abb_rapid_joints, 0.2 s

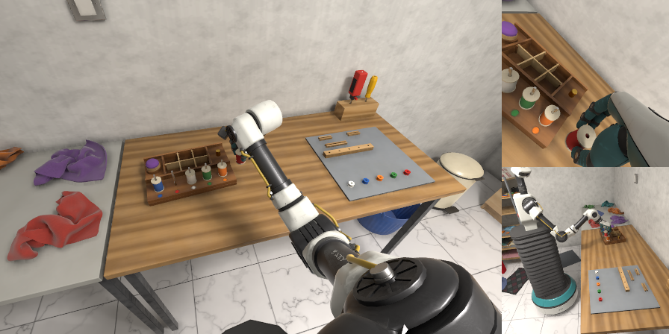R joints 30 25 95 20 -85 10, 563 -389 933, 1 1 -100, 99 -16 1, 24, tips 15 26 124, 24 64 126, 6 65 125, -10 43 56, -22 42 51. Torso joints 348. Base. Head -37 43. Camera 76 -55 1452, 56 -44 -70, -60 -80 2
MoveAbsJ [29.6,25.1,94.8,19.6,-84.9,9.9], vmax, fine, tool0;
g_MoveTo 24.2;
Set_thumb [14.9,25.6,124.5];
Set_index [23.7,64.3,125.6];
Set_middle [5.9,65.2,124.9];
Set_ring [-10.0,43.0,55.9];
Set_little [-21.8,41.7,50.8];
Set_torso [348.0];
Set_base [0.0,0.0,0.0];
Set_head [-36.8,42.6];

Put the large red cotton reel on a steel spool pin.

MoveAbsJ [35.2,17.9,91.2,18.1,-87.0,0.6], vmax, fine, tool0;
g_MoveTo 9.7;
Set_thumb [16.1,37.4,121.6];
Set_index [22.7,57.4,123.6];
Set_middle [5.7,60.5,123.2];
Set_ring [-10.2,43.3,55.8];
Set_little [-21.5,41.7,50.8];
Set_base [0.0,-0.1,0.0];
Set_head [-36.7,42.6];
